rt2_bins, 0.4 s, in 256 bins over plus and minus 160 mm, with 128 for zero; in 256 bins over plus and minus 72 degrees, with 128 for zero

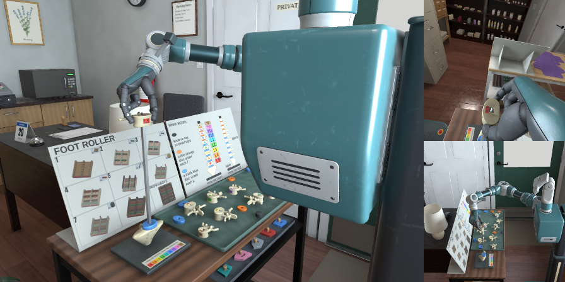R 498 -20 380, -42 11 -90, 22 97 1, 28, tips 14 17 124, 14 75 125, 6 45 62, -10 43 56, -22 42 51. Base. Camera -109 437 522, 62 -74 -27, -77 -64 -1

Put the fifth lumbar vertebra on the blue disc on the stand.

0 129 128 59 128 128 127 221 128 128 128 128 128 128 128 128 128 128 128 128 128 128 128 128 128 128
